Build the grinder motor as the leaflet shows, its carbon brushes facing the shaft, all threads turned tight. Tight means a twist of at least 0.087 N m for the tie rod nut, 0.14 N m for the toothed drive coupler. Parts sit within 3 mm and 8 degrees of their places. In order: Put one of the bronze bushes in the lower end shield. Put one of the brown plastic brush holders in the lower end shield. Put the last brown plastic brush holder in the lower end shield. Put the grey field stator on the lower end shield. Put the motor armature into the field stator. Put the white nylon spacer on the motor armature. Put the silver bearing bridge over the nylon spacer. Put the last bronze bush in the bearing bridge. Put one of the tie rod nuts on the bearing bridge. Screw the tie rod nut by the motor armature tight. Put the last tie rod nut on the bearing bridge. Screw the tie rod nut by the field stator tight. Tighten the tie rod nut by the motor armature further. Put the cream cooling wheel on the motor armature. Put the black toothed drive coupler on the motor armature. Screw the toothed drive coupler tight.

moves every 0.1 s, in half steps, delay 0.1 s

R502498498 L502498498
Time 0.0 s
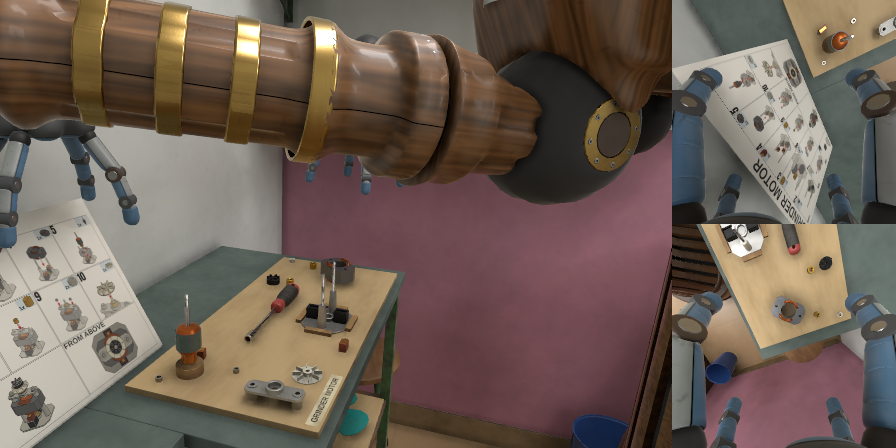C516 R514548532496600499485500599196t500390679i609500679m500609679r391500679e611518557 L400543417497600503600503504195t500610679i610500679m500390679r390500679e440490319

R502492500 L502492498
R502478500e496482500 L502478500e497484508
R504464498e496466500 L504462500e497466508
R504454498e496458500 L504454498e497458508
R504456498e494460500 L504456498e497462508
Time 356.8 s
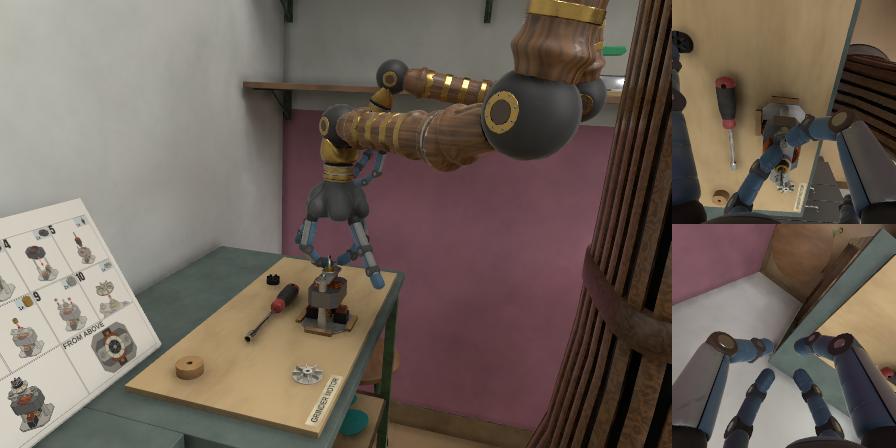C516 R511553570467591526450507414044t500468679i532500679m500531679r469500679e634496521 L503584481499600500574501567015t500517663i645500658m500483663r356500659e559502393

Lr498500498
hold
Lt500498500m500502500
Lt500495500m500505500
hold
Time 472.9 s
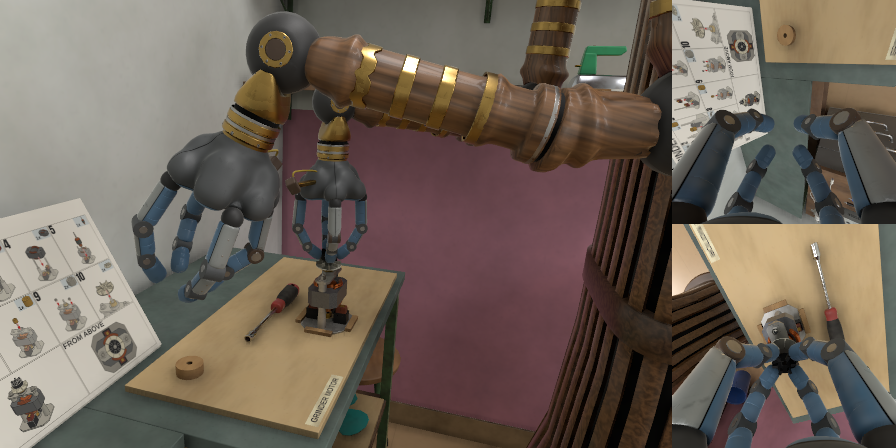C516 R500573472500600500505500600025t500478678i522500678m500522678r479499678e601503497 L457552385458591502581536547042t500531679i531500679m500469679r469500679e589501370

R502506500498578500500t501520488m499472483
R502506500500542500500
hold
R502506500500502500500
hold
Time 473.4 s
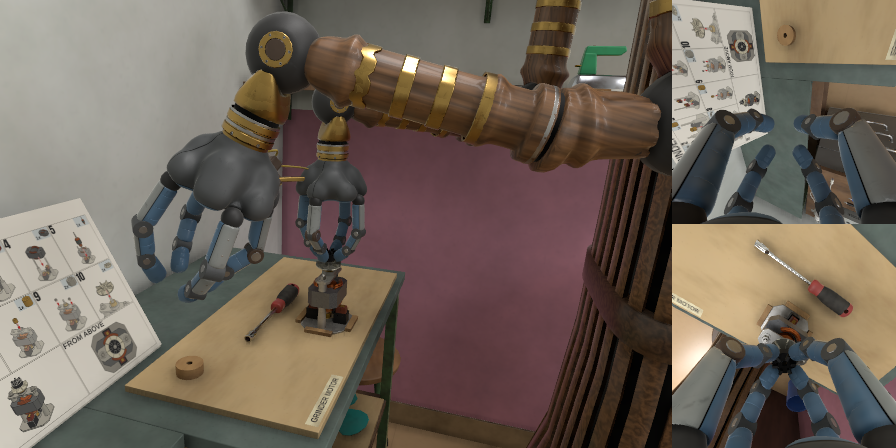C516 R500573471500600500548500588025t500478678i522500677m500522678r479499678e601503497 L457552385458591502581536547042t500531679i531500679m500469679r469500679e589501370

Rt501512493i481498490m499483491r517501491
R502500500500498500500t500502499i496500499m500497499r503500499
R502496500500496500500t500499500i501500500m500501500r499500500
R502496500500496500500t500499500i501500500m500501500r499500500
R502492500500496500500t500499499i501500499m500501499r499500499
R502484500500496502500t500498499i502500499m500502499r498500499
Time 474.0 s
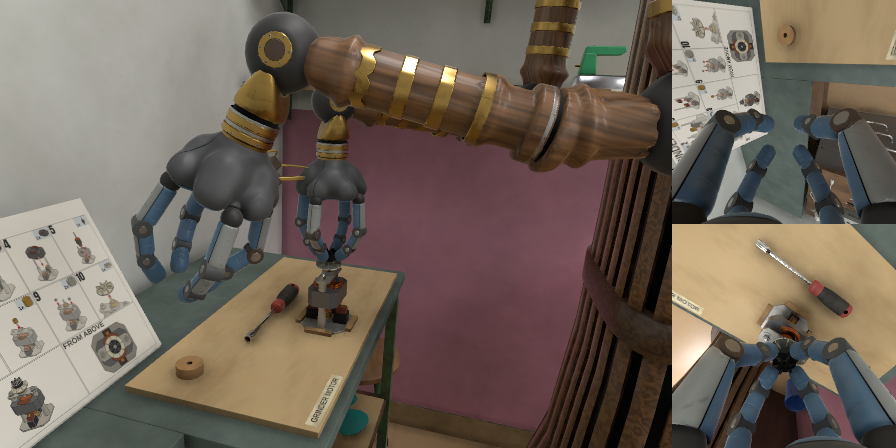C516 R500573471501600500546500589030t500475678i525500678m500524678r476499679e601503497 L457552385458591502581536547042t500531679i531500679m500469679r469500679e589501370

R502474502498492502500t500497499i503500499m500503499r497500499
R504470502498486500500t500498500i502500500m500502500r498500500
R504476500500484500500t500498501i502500501m500502501r497501501
R502486500500490500500i502500501m500502501r497501501
Rt500498501i502500501m500502501
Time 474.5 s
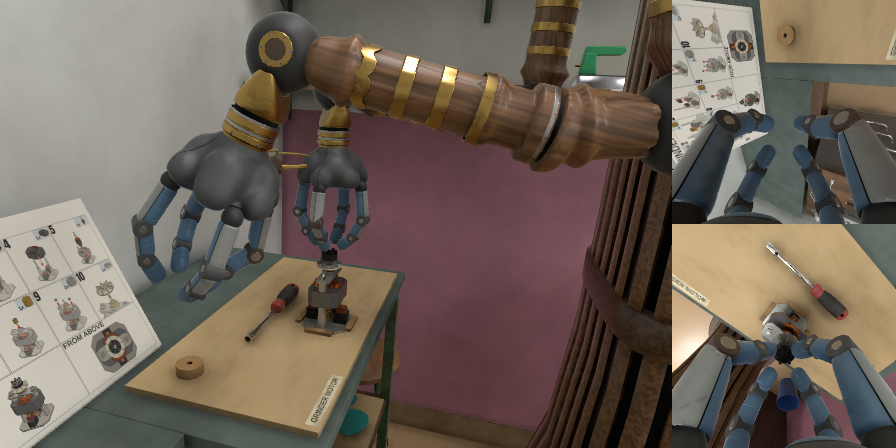C516 R501567471500600500536501593036t500472678i528500678m500528678r473500678e602503497 L457552385458591502581536547042t500531679i531500679m500469679r469500679e589501370

Rr498500501
hold
R502500500500484500500t500503500i496500500m500496500r504500500
R502502500500448500500t500509500i491500500m500491500r510500500
R502502500500418500500t500511500i488500500m500488500r512500500
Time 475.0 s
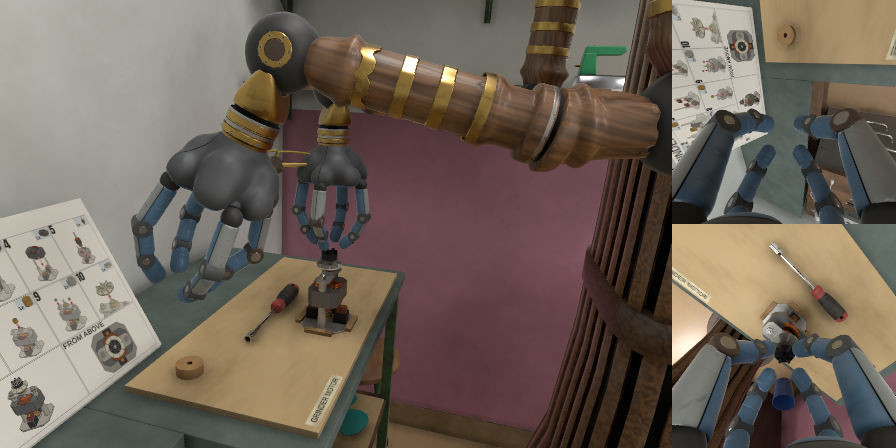C516 R500567471500600499526501597035t500473678i527500679m500527679r473500679e601503497 L457552385458591502581536547042t500531679i531500679m500469679r469500679e589501370

R502500502500406500500t500511500i488500500m500488500r513500500
R502498502500404502500t500502499i496500498m500495498r505500498
R504500500500406502500t500500501i499500499m500498499r502500499e497498508
R504500500500406500500t500504501i497500500m500497500r502500500
R502500500500404500500t500508496i489500495m500489495r512500494
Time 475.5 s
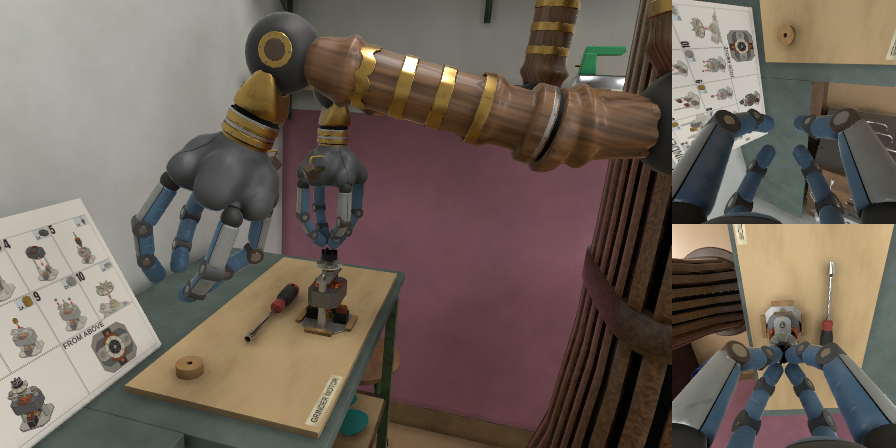C516 R501567471500600500442500581014t500482679i517500678m500516678r485500678e601503498 L457552385458591502581536547042t500531679i531500679m500469679r469500679e589501370

R502498502500406500500t500502499i500500501m500499500r501500500
R502498500500406500500t500502499i499500499m500499499r502500499
R502498500500406500500i499500499m500498499r502500499
R502500500500404500500t500500501i499500501m500500501r500500501
R502500500500404502500t500501499i498500499m500498499r503500499
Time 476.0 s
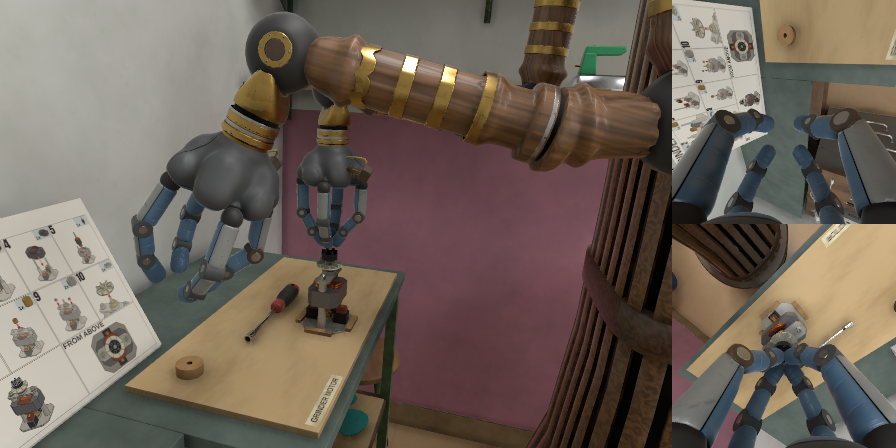C516 R500567472501600500400501505006t500487678i513500677m500512677r488500678e601503498 L457552385458591502581536547042t500531679i531500679m500469679r469500679e589501370

R502500500500406502500t500500501i501500501m500501501r499500501
R504498500500406500500t500502499i497500498m500497498r503500498
R504498500500406500500t500503499m500496498r504500498
R502498502500406500500t500502499i499500499m500499499r502500499e496500506
R502500502500406500500t500502499i498500499m500497499r503500499
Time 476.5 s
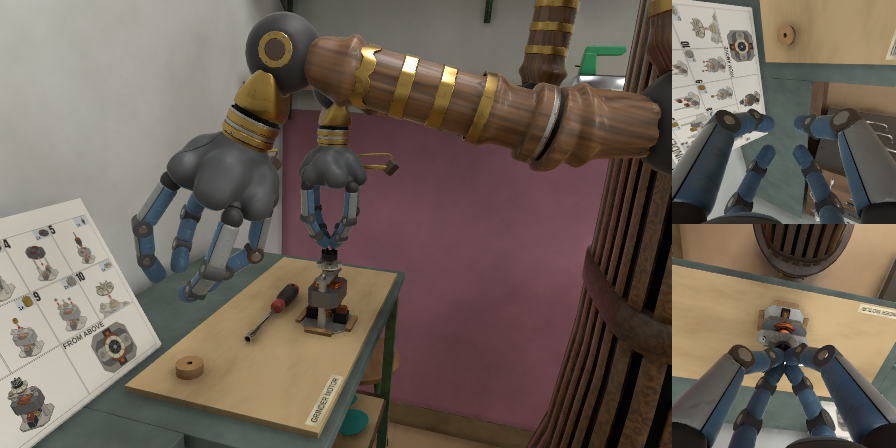C516 R501567472500600500434500425005t500488678i513500677m500512678r488500678e601503499 L457552385458591502581536547042t500531679i531500679m500469679r469500679e589501370

R502500498500404500500t500502499
R502500502500406502500
R502498500500406502500r503500498
R504498500500404500500
R504498500500404500500
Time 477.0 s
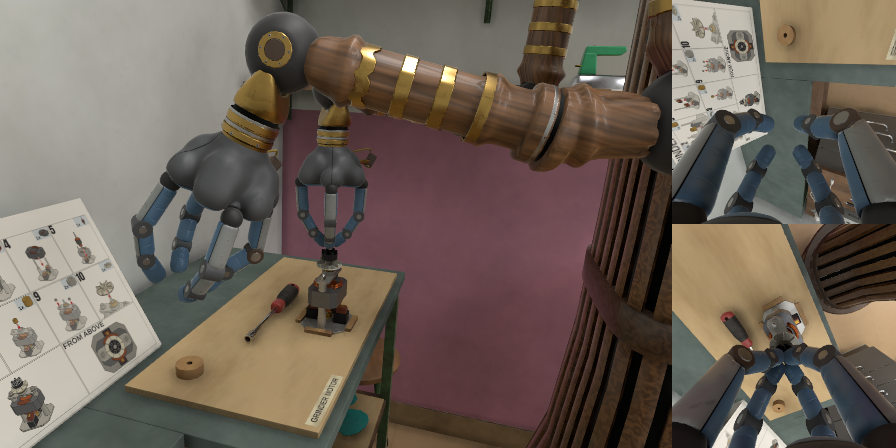C516 R500567472500600500519500402005t500488678i513500678m501512678r489500678e601503499 L457552385458591502581536547042t500531679i531500679m500469679r469500679e589501370

R502500500500406500500
R502500500500406502500
R502500500500412502500
R504506502500446500500
R504514502500482500500
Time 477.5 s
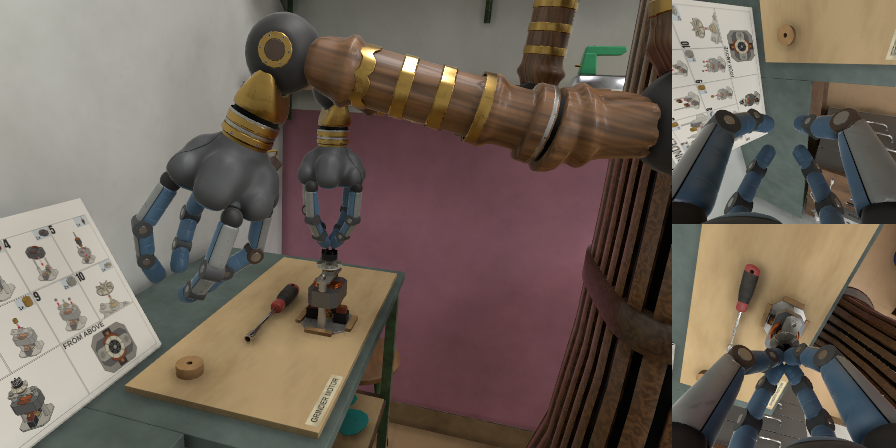C516 R500567471500600500586500449005t500488678i513500678m500512678r488500678e601503499 L457552385458591502581536547042t500531679i531500679m500469679r469500679e589501370

R502518500e497500508
R502516500500506500500
R504516502500540500500t500504498i494500497m499494497r507500497
R504516502500576500500t500506497i490500495m499491495r510500495
R504516502500592498500t500506497m499490495
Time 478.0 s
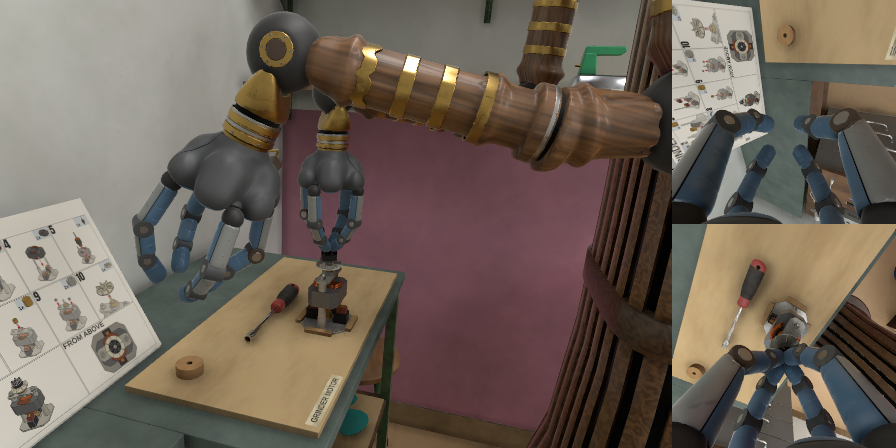C516 R500569471499600500576500435003t500489677i512500677m501511677r489501678e601503500 L457552385458591502581536547042t500531679i531500679m500469679r469500679e589501370

R504516502500596498500m499491495r509499495
R506516502500596498500
R506516502500596498500i492500495
R506516502500596498500i492500496m499492496r508499496
R506516502498596498500
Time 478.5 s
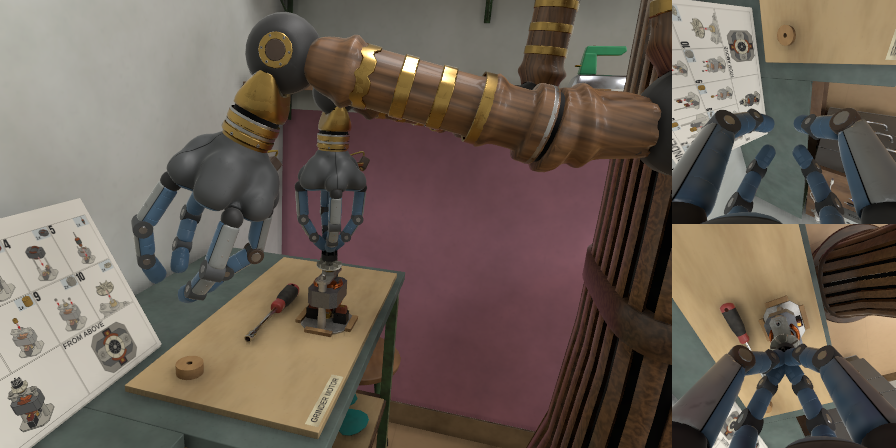C516 R500569472499600500498500400002t500490677i512500677m501511677r490501677e601503499 L457552385458591502581536547042t500531679i531500679m500469679r469500679e589501370

R504516500498596498500
R504516500498596498500t500504498
R504516500500596498500r507499496
R504516498500596498500i493500496m499493496
R504516498498596500500
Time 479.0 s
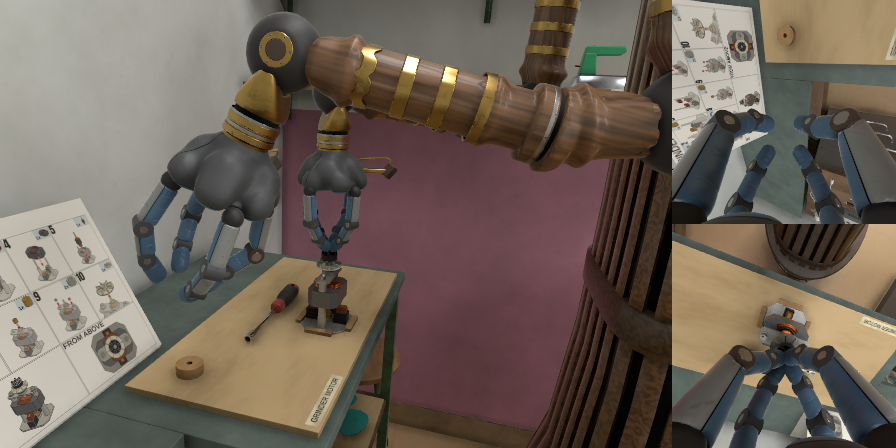C516 R500569472500600501421500439002t500490677i512500677m501511677r490501677e601503498 L457552385458591502581536547042t500531679i531500679m500469679r469500679e589501370

R504516498498594500500
R504514498498594500500i492500496m499492496r508499496
R502514498498596500500i492500495
R502514498498596500500t500505497m499492495r508499495
R502514498498596500500
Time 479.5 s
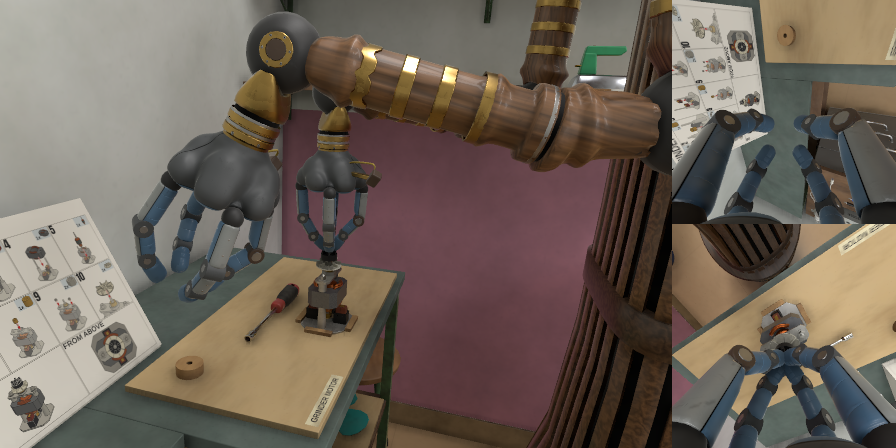C516 R501569472500600500403500523002t500489677i512500677m501511677r490501677e601503497 L457552385458591502581536547042t500531679i531500679m500469679r469500679e589501370

R502514498498596500500e501500508
R502514498500596502500t500507497i489500494m499489494r511499494
R502514498500596502500t500508496i487500493m499487493r513499493
R500514500500596502500i487500492r514499492
R500514500500596500500i487500493
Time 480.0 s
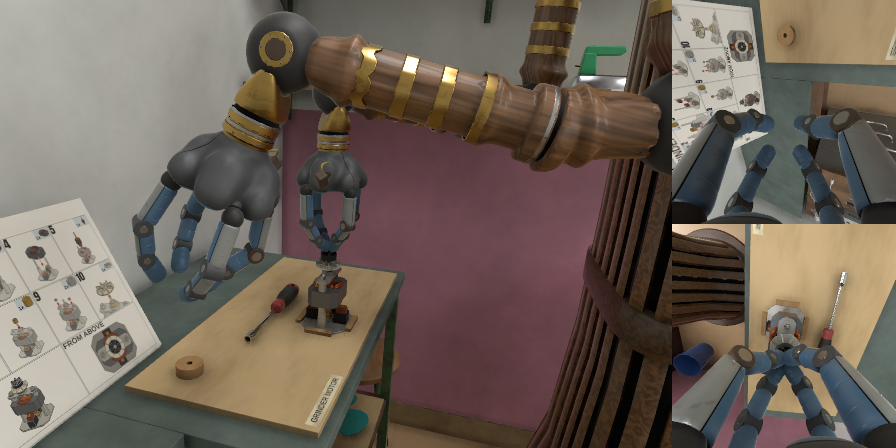C516 R501569471500600500457500590001t500490677i511500677m501511677r490501677e601503497 L457552385458591502581536547042t500531679i531500679m500469679r469500679e589501370

R500514502500596500500t500507496i489500493m499489493r512499493
R502514502500596502500i489500494m499489494r511499494
R502514502500596502500t500506497i490500494m499490494
R502514502500570500500
R502514502500532500500
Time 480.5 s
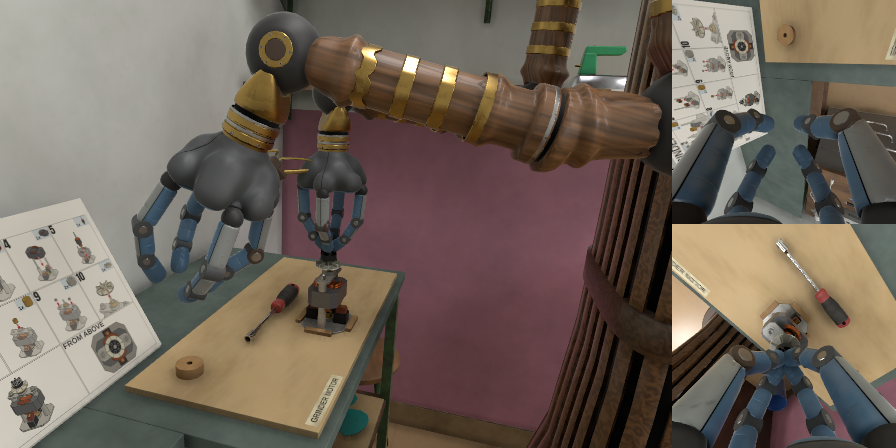C516 R501569471500600499541501591001t500490677i511500677m501511677r490501677e601503497 L457552385458591502581536547042t500531679i531500679m500469679r469500679e589501370

Rm499490495
Ri491500495r510499495
hold
R502504502m499491495
R502490502t500505497r509499495
R502484502502476500500i492500495
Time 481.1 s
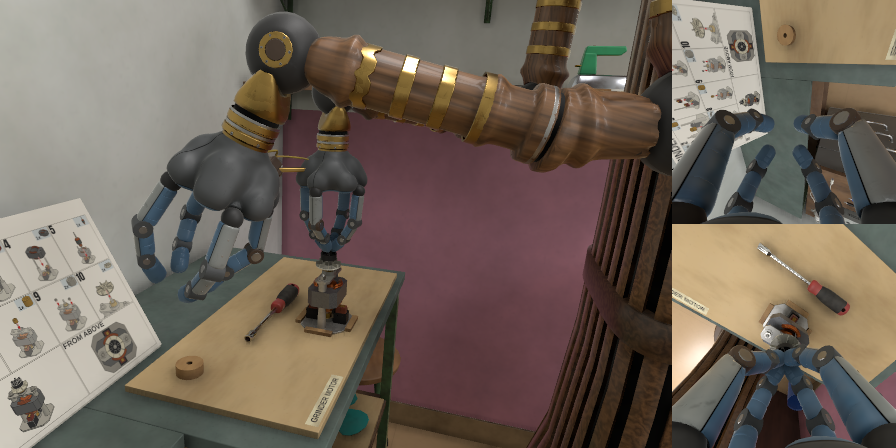C516 R500568471501600499548500588002t500489677i511500677m501511677r490500677e601503497 L457552385458591502581536547042t500531679i531500679m500469679r469500679e589502370

R504488500500438502500t500505497m499492495r509500495
R504494500500414502500i493500496m499493496r508500496
R504498500500408500500
R502500500500406500500
R502500500500406500500
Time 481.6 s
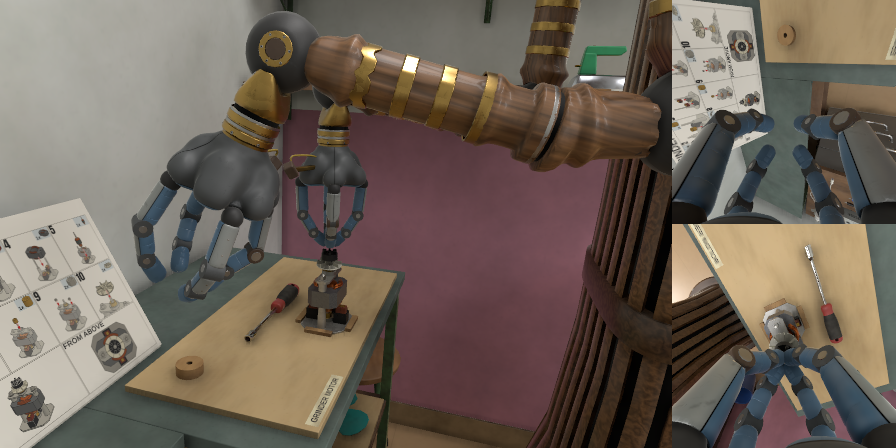C516 R501567472500600500475500597003t500489677i512500677m501511677r489501678e601503497 L457552385458591502581536547042t500531679i531500679m500469679r469500679e590501370

R502500500500406500500
R502500500500406500500t500501500i499500500m499498500r502499499
R502500502500406500500e495500508
R502498502500408500500t500499501i501500501m499501501r498499501
R502498500500402500500i500500501r499500501
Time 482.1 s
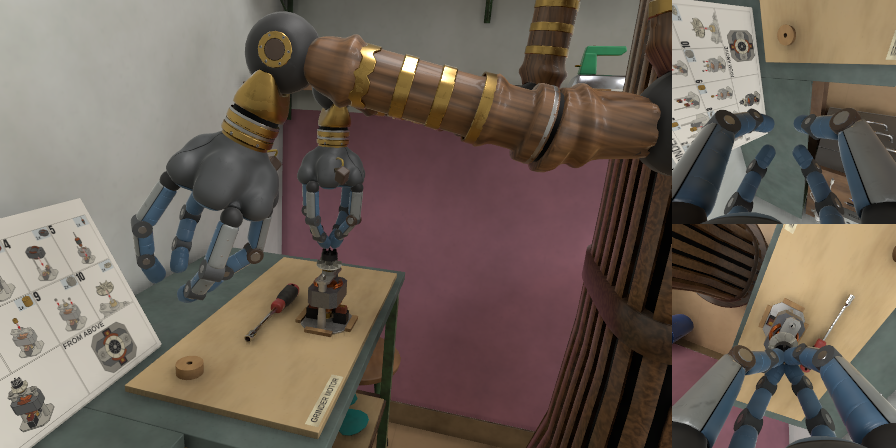C516 R500567471500600500409500542005t500488679i513500678m500512678r488500678e601503498 L457552385458591502581536547042t500531679i531500679m500469679r469500679e589501370

R502500502500404500500
R504500502500406500500
R502500500500406500500
R502500500500406500500
R502500500500408500500
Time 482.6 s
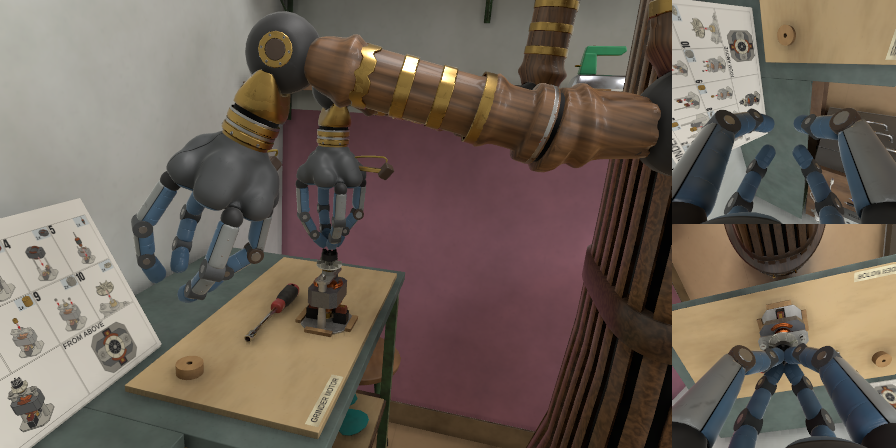C516 R500567472500600500411500454006t500487679i513500679m500513679r487500679e601503498 L457552385458591502581536547042t500531679i531500679m500469679r469500679e589501370

R502498500500408500500
R502498500500406500500
R504498500500406502500
R504500500500406502500
R502500500500406500500
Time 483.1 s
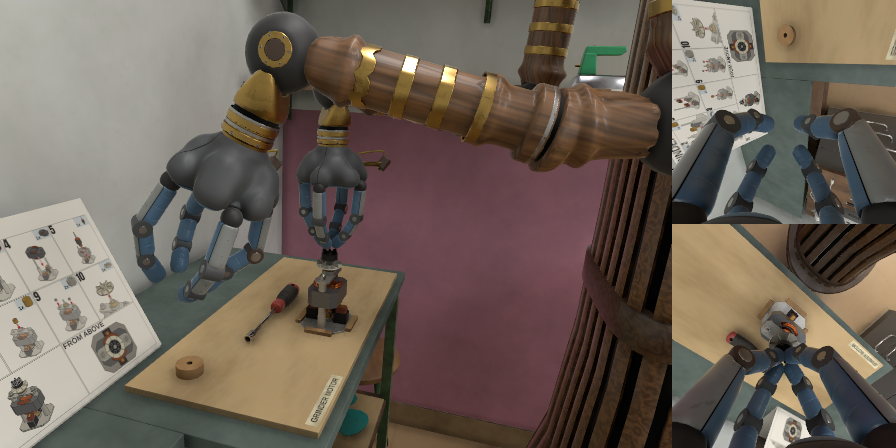C516 R500567472500600500479500402006t500487679i513500679m500513679r487500679e601503499 L457552385458591502581536547042t500531679i531500679m500469679r469500679e589501370

R502500500500406500500
R502500500500408500500e495498508
R502498502500408500500
R504498500500404500500
R504500502500406500500
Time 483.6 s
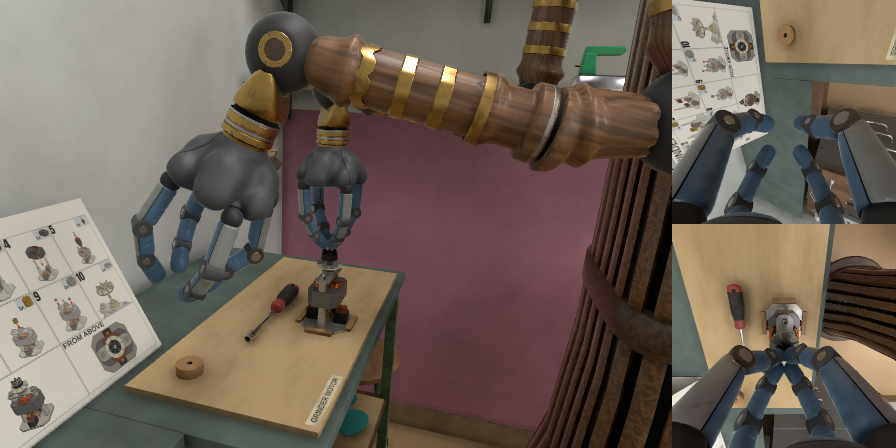C516 R500567472500600500563500423006t500487679i513500679m500513679r487500679e600503500 L457552385458591502581536547042t500531679i531500679m500469679r469500679e589501370

R502502500500418502500
R502508500500454502500
R504514500500486500500
R504518500
R504518502500512500500
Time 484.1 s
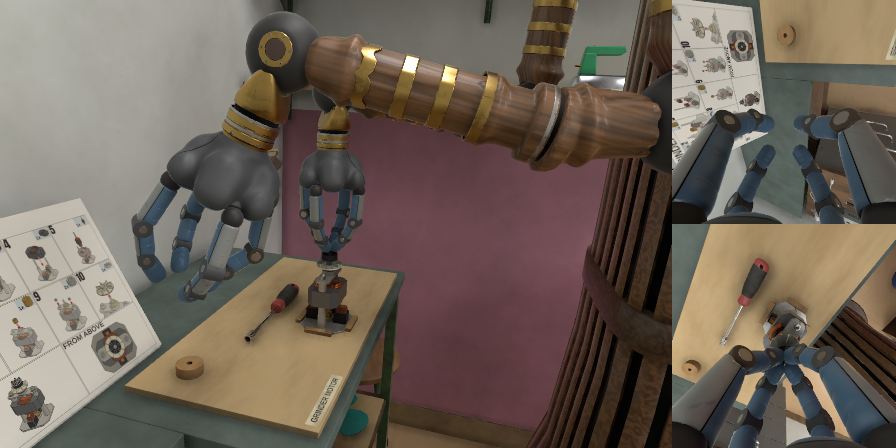C516 R500569471500600500588500452006t500487679i513500679m500513679r487500679e600503500 L457552385458591502581536547042t500531679i531500679m500469679r469500679e589501370

R504520502500548500500
R504518504500582500500
R504518504500594498500r500499500
R504518502498596498500
R504518502498596498500i499501500
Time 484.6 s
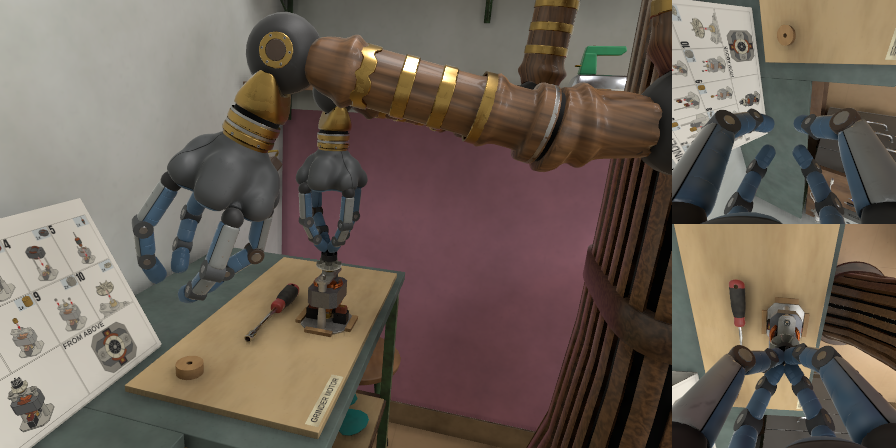C516 R500569471500600500538500408006t500488679i513500679m500513679r487500679e601503499 L457553385458591502581536547042t500531679i531500679m500469679r469500679e589501370

R506518502500596498500
R506518502500596498500t500499500
R504518500500596500500
R504518502500596500500
R504518502498596500500t500500501
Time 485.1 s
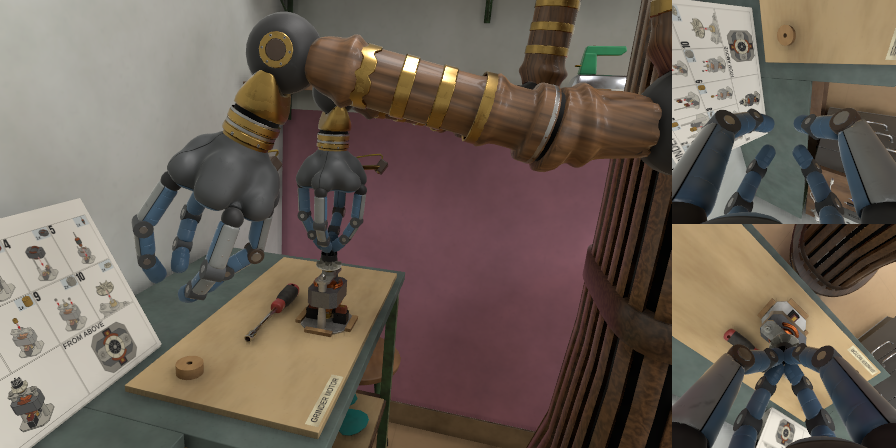C516 R500569471500600501452500412006t500487678i513499679m500513679r487500679e601503498 L457552385458591502581536547042t500531679i531500679m500469679r469500679e589501370

R504518502498596500500
R504518500498596498500i499502501
R504518500498596498500
R504518500500596500500
R504518500500596500500e503500508
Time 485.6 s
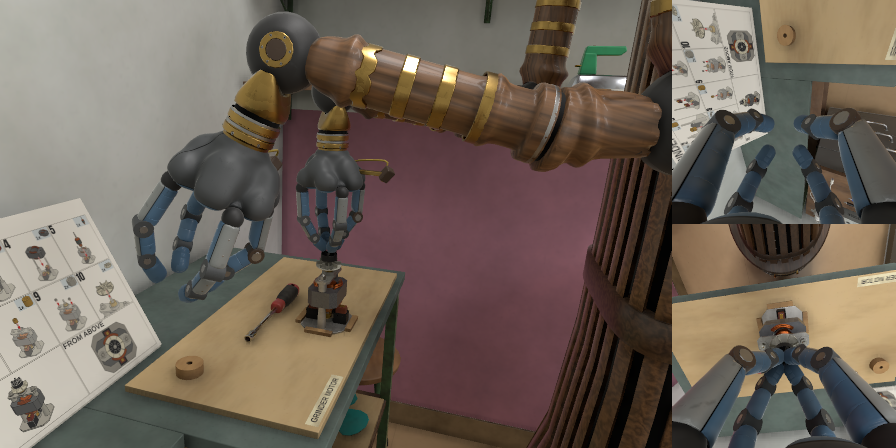C516 R500569472500600500400500491006t500487679i512500679m500513679r487500679e601503497 L457552385458591502581536547042t500531679i531500679m500469679r469500679e589501370

R504518500500596500500
R502518500500596500500
R502518502500596502500i501501500
R504518502500596502500
R504518500500596500500
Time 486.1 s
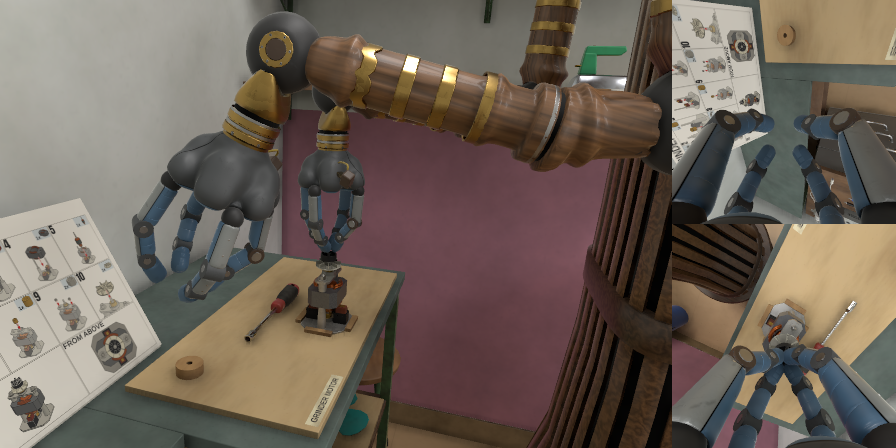C516 R501569471500600500425500566006t500488679i512500679m500513679r487500679e601503497 L457552385458591502581536547042t500531679i531500679m500469679r469500679e589501370

R502518502500596500500i501500500
R502518502500596500500
R502518502500596500500m500499500
R502518502500596500500t500498500
R504518502500596500500t500498501r500498501
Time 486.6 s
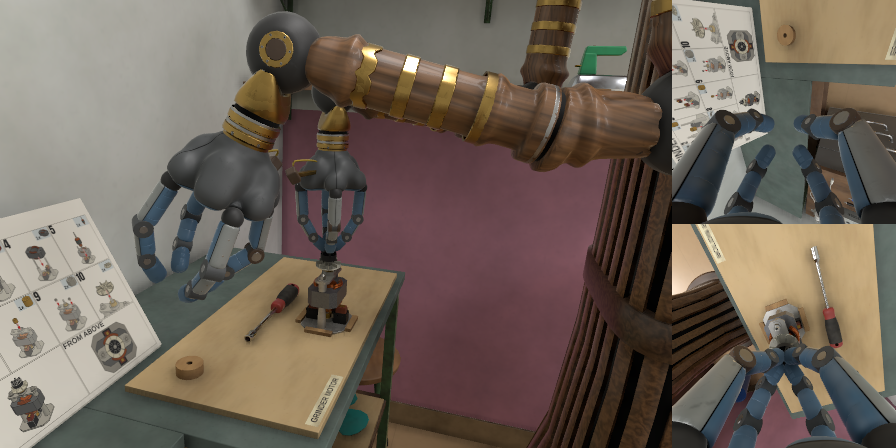C516 R500569471501600500504500600006t500487679i513500679m500513678r487500679e601503496 L457552385458591502581536547042t500531679i531500679m500469679r469500679e589501370

R504518502500592500500
R502516500500564500500m500500501
hold
R504518502500506502500
hold
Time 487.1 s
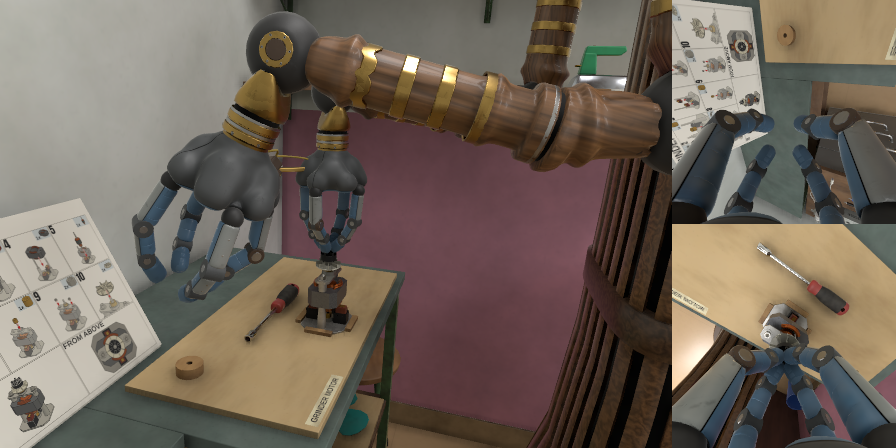C516 R500569471500600500548500588006t500487679i513499679m500512679r488500679e601503496 L457552385458591502581536547042t500531679i531500679m500469679r469500679e589501370

hold
R502502502i499501501r499499501
R502490502500494500500m499501501
R502488500500462500500t500500499i499501500
R502490500500426500500t500501499m500500499r500500499
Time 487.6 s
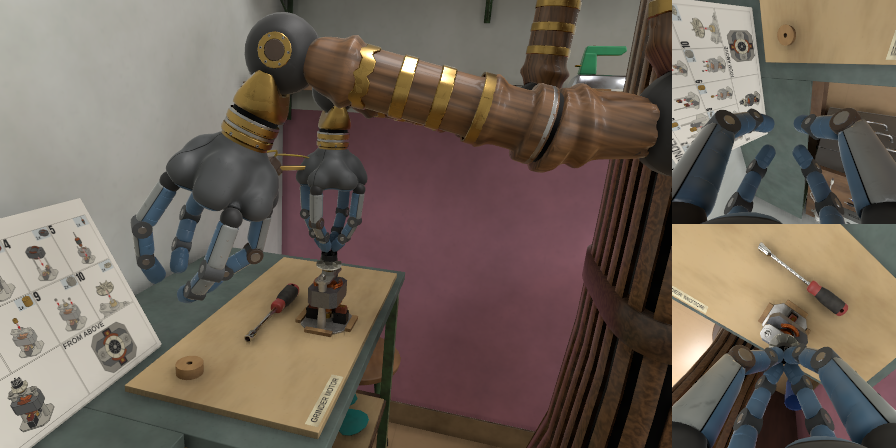C516 R500567472500600500536500593008t500486679i513500680m500513680r487499680e601503496 L457552385458591502581536547042t500531679i531500679m500469679r469500679e589501370

R504496500500418500500i500500499r500501499
R504498500500452500500t500501500
R504500500500486500500
hold
hold
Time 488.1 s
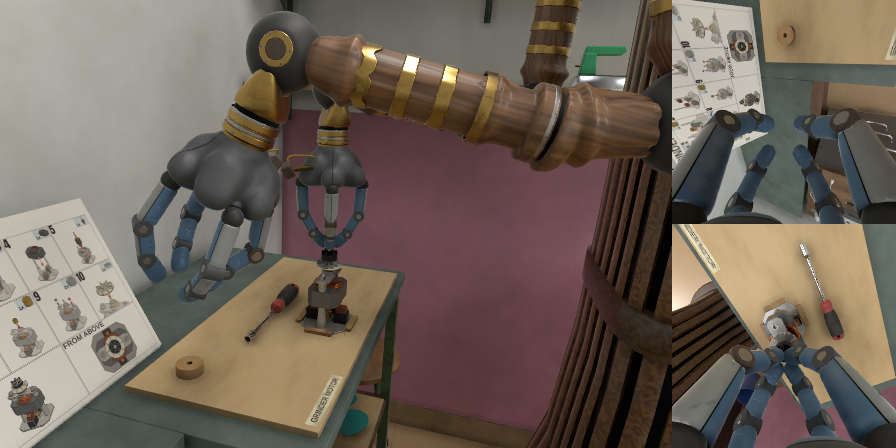C516 R501567472501600500499500600007t500487679i513500679m500513679r487500679e601503496 L457552385458591502581536547042t500531679i531500679m500469679r469500679e589501369

R502498500500484500500
R502498500500470500500
R502500502500466502500 L504498500
R502502502500460502500
R504500500500440500500
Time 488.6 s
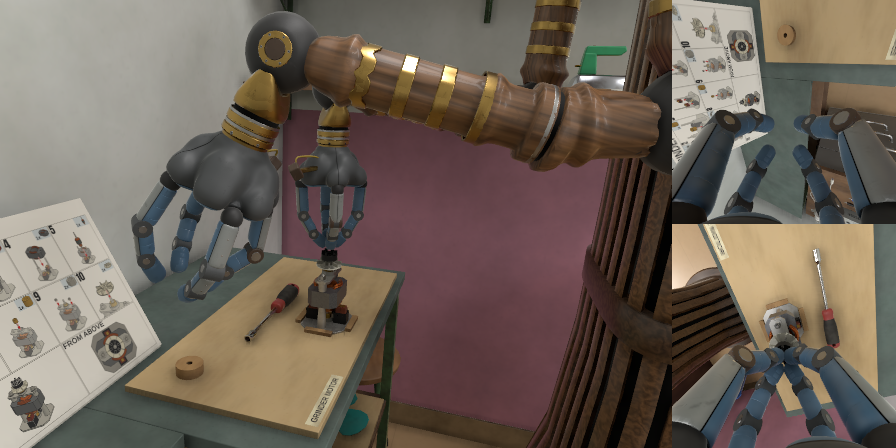C516 R500567472500600500473500596007t500487679i513500679m500513679r487500679e602503497 L457552385458591502581536547042t500531679i531500679m500469679r469500679e590501369

R502500500500418500500
R502500500500408500500
R502500500500406500500
R502498500500406500500
R502498500500406500500
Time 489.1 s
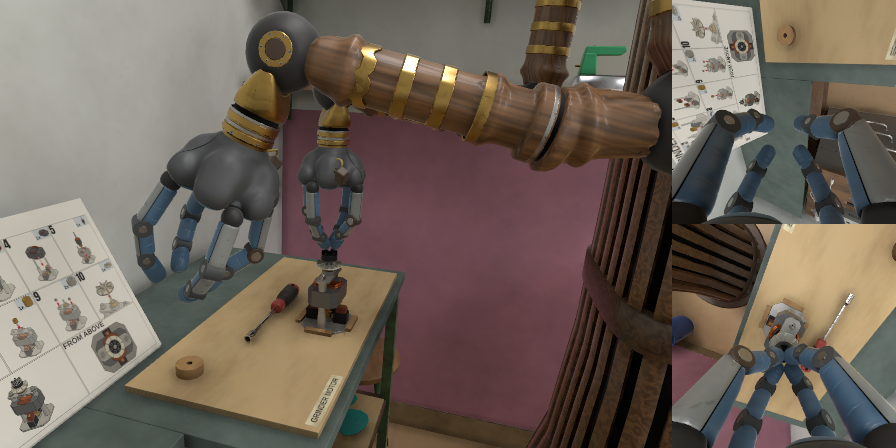C516 R500567472500600500410500544007t500487679i513500679m500513679r487500679e602503497 L457552385458591502581536547042t500531679i531500679m500469679r469500679e590501369

R502500500500406500500
R502500502500408500500
R502498502500408500500
R502498500500406500500
R504500500500406500500
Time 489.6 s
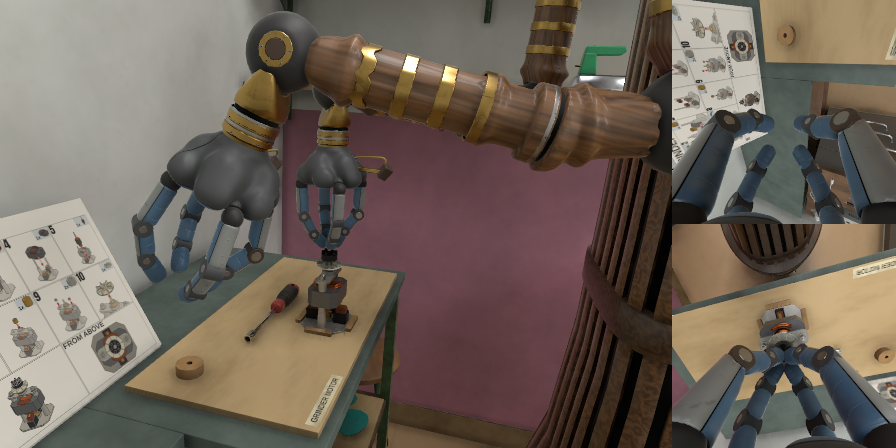C516 R500567472500600500409500458007t500487679i513500679m500513679r487500679e601503497 L457552385458591502581536547042t500531679i531500679m500469679r469500679e590501369

R504500500500406500500
R502500500500406500500
R502498500500408500500
R502498500500408502500e497500508
R502500500500406502500
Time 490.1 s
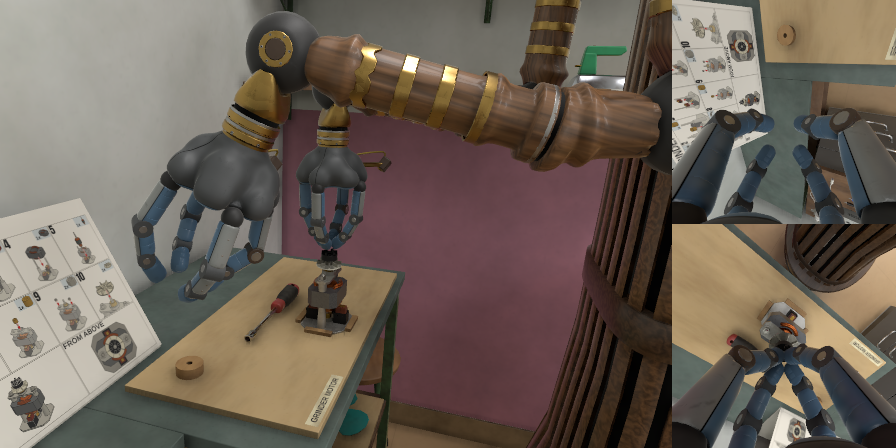C516 R500567472500600500475500403007t500487679i513500679m500513679r487500679e601503497 L457552385458591502581536547042t500531679i531500679m500469679r469500679e590501369

R502500500500406500500
R504498502500406500500
R504498502500406500500
R502500502502408502500
R502500500500408502500
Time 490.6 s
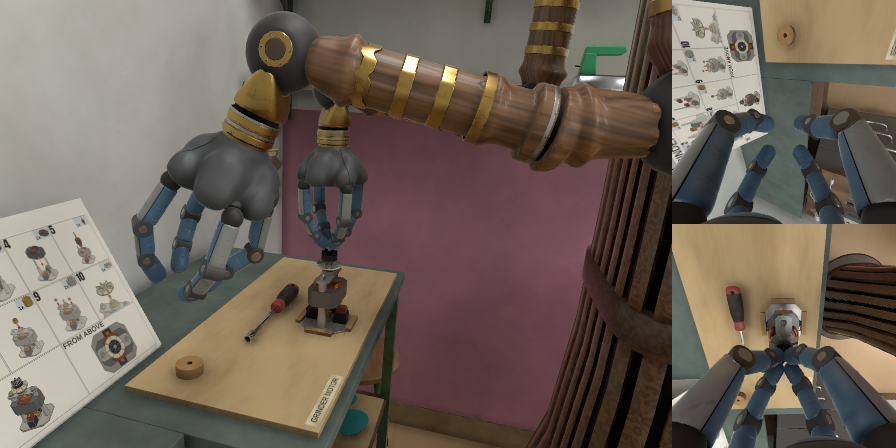C516 R500567472500600500567500426007t500487679i513500679m500513679r487500679e601503498 L457552385458591502581536547042t500531679i531500679m500469679r469500679e590501369

R502500500500412500500
R502506502500446500500
R502514500500482500500
R504518500
R504518500500506500500
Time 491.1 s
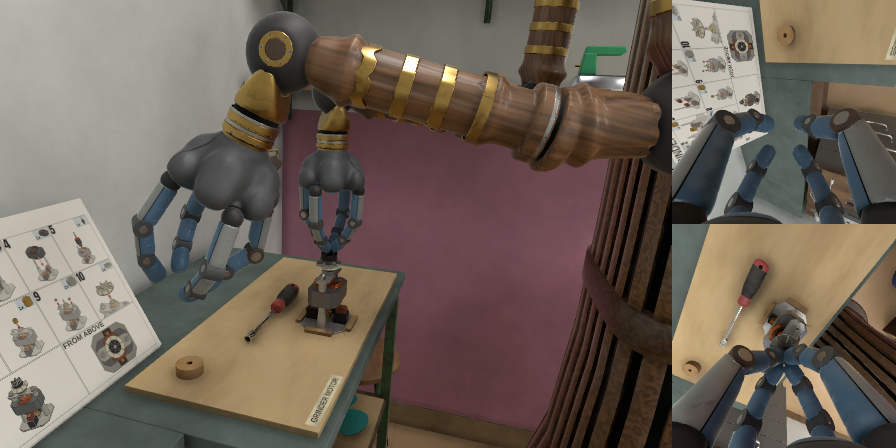C516 R500569471500600500588500452007t500487679i513500679m500513679r487500679e601503498 L457552385458591502581536547042t500531679i531500679m500469679r469500679e590501369

R504518502500540500500r501500500
R504518502500576500500
R504518502500592500500
R504518504500596500500m499500501
R504518504500596500500t500502499r500499501
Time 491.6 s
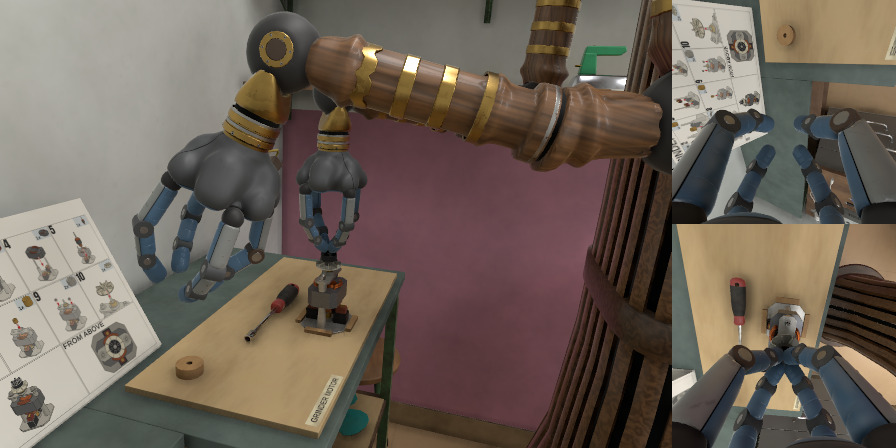C516 R500569471499600500533500406007t500486680i512499678m501512678r488500678e601503497 L457552385458591502581536547042t500531679i531500679m500469679r469500679e589501370

R506516502500596498500i501502502
R506518502500596498500m498501502
R504518502500596500500i501503502r499499501
R506518502500596500500
R506518502500596498500t500503498m498502501
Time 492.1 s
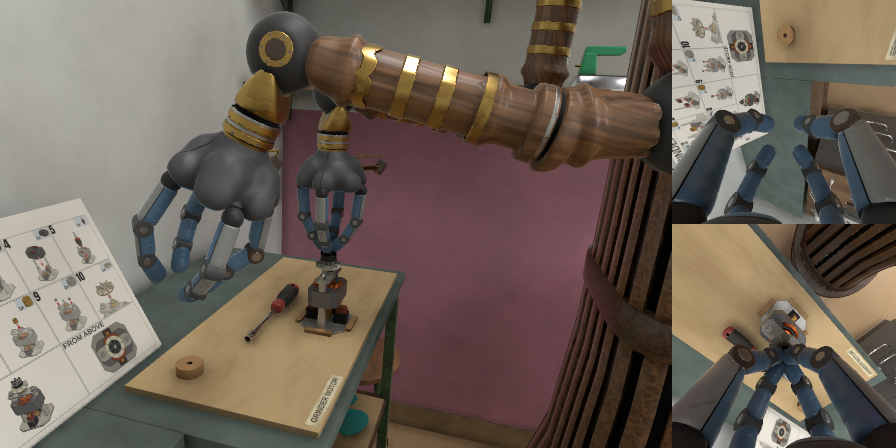C516 R500569471499600500447499415006t500486680i511499679m500512679r488500679e602503497 L457552385458591502581536547042t500531679i531500679m500469679r469500679e589501370

R504518502500596498500t500504498i502504502e498500506
R504518502500596498500t500503499
R504518502500598500500i503504502m498502501
R504518502500598500500t500503498i503504501m499501500
R504518502500596500500i504505501
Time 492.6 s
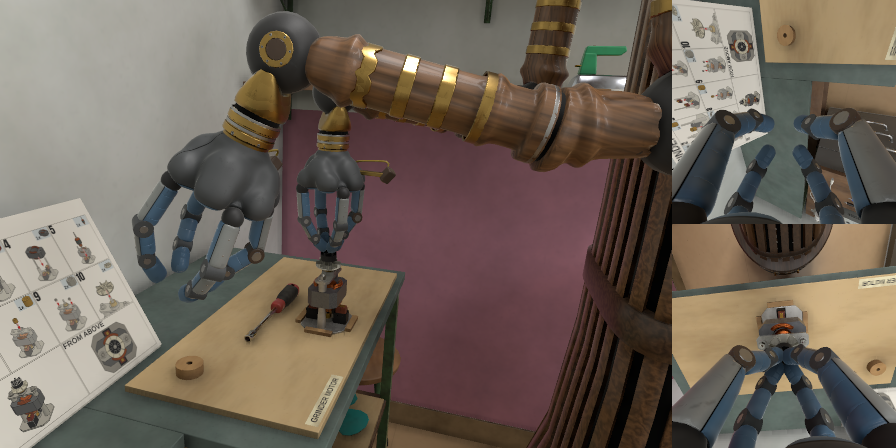C516 R500569472499600500401499488007t500486679i512499679m500512679r488500679e601503497 L457552385458591502581536547042t500531679i531500679m500469679r469500679e589501370

R504518502500596500500r499499501
R504518500498596500500
R504518500498596500500m499501501
R504516500498596500500t500504498
R504516500498596500500r498499502
